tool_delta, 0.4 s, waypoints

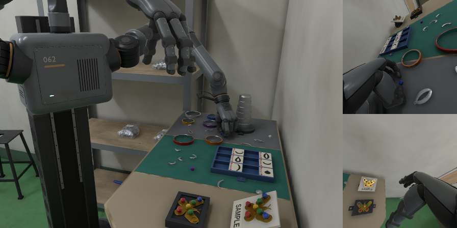R -11 68 491, 0 100 0, 63 0 -77, 96, tips 17 -13 122, 29 106 123, 6 107 125, -18 107 121. L 222 441 995, 0 100 0, -33 0 95, 10, tips 17 -28 107, 26 -64 109, 6 -44 75, -13 -41 67. Base. Camera 440, 0 33 94, 100 -1 0

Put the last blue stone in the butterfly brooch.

R500500500 L501500503500500500496t500496501i500504501m500500500r500500500 B500500500
